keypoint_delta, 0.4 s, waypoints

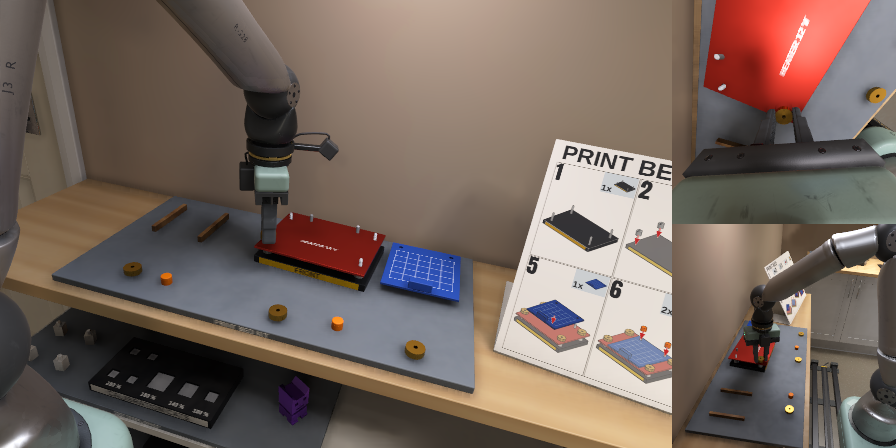R -78 347 617, 0 100 0, 19 0 -98, 23. Camera 1261, 4 46 88, 100 -9 0

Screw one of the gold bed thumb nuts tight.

R501500500529500481470500517
